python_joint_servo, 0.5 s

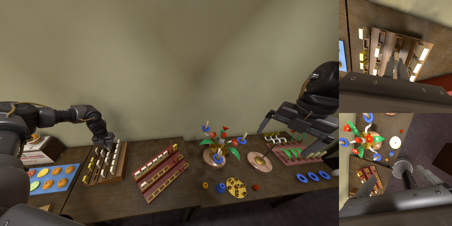R joints 142 37 -128 118 -69 34 -159, 451 -290 467, 0 0 -100, -59 -80 0, 110. L joints 88 59 -120 86 -59 1 138, 481 514 124, 0 0 -100, 36 -93 0, 10. Torso joints 915. Camera 135 20 773, 76 17 -62, 22 -97 0
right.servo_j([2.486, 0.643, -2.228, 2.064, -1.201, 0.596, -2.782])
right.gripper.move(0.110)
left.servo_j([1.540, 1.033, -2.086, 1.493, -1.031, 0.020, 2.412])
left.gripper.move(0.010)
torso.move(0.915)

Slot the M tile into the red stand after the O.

right.servo_j([2.486, 0.643, -2.228, 2.061, -1.202, 0.596, -2.785])
left.servo_j([1.705, 1.067, -2.030, 1.790, -1.228, -0.009, 2.532])
left.gripper.move(0.000)
